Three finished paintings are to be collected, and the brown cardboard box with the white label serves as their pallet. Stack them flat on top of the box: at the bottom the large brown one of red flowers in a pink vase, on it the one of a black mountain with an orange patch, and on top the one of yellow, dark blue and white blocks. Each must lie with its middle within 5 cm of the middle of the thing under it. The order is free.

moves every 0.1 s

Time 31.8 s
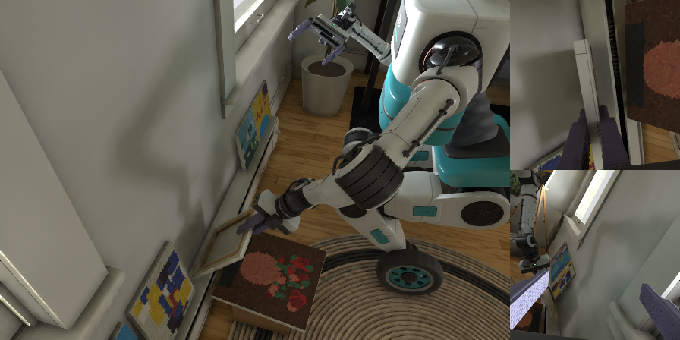C542 R545612519441507420424463553128e649643556 L493701403435575511573565479013e549593348

L496477501
L497483501
L499491501
hold
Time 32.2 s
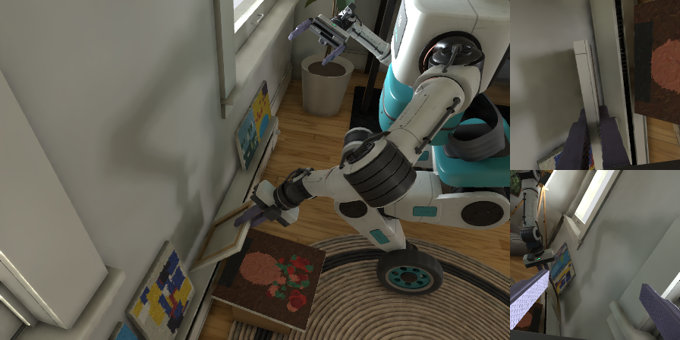C542 R545612519441507420424463553128e649643556 L492694403435576511573565479013e551588346

hold
hold
L506497498
L514495496
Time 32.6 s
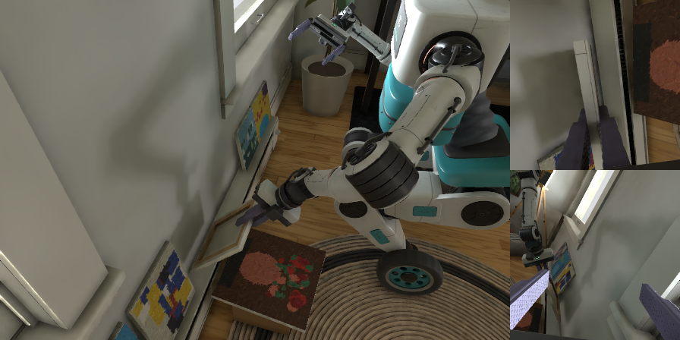C542 R545612519441507420424463553128e649643556 L494693403435575511573566479013e552588345

L523492493
L529490491501499500500
L532491491508494500500
L532494492516487500500
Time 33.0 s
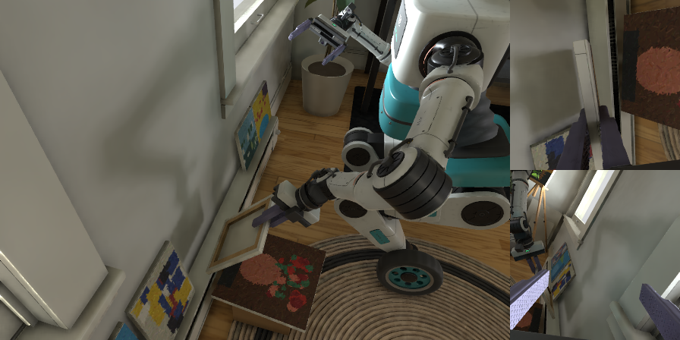C542 R545612519441507420424463553128e649643556 L507689399434574513574567490013e561587338

L530498493521482500500
L527501494523480500500
L523504495525480500500e514506495
L518506496526479500500e509508497
